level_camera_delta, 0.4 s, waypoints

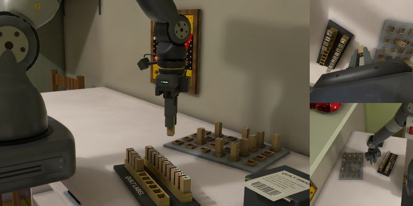R 41 241 889, 0 100 0, 32 0 95, 15. Base. Camera 351, 0 21 98, 100 -1 0

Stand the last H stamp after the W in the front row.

R456505405500564500485 B500500500
